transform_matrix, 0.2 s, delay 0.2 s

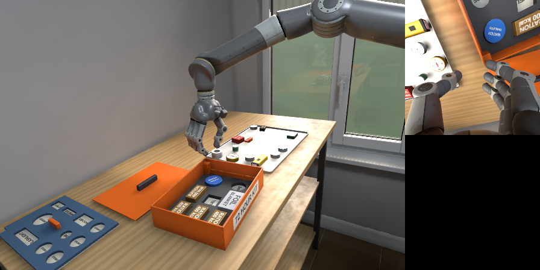R 787 107 106, 2 2 -100, 35 94 2, 49, tips 0 -36 175, 30 36 178, 0 36 178, -30 36 178. Base. Camera 260 825 484, 57 -74 -35, -81 -58 -9
matrix: -0.936 0.351 0.017 0.787 0.351 0.936 0.019 0.107 -0.009 0.024 -1.000 0.106; gripper: 0.049; thumb: 0.000 -0.036 0.175; index: 0.030 0.036 0.178; middle: 0.000 0.036 0.178; ring: -0.030 0.036 0.178
base: 0.000 0.000 0.000

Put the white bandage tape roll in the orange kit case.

matrix: -0.830 0.558 0.007 0.820 0.558 0.830 0.005 0.022 -0.003 0.008 -1.000 0.088; gripper: 0.051; thumb: 0.000 -0.038 0.175; index: 0.030 0.035 0.178; middle: 0.000 0.037 0.178; ring: -0.030 0.036 0.179
